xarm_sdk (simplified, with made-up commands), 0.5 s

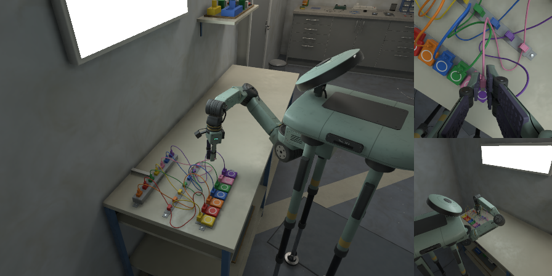R 480 277 1000, 0 10 -100, 81 -59 -5, 10. Base. Camera -147 1064 1810, 52 -63 -57, -77 -64 -1
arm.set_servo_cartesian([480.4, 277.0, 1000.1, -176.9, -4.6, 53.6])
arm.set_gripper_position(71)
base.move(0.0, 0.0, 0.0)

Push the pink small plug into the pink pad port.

arm.set_servo_cartesian([479.4, 263.8, 931.6, -181.4, -11.9, 25.5])
arm.set_gripper_position(57)
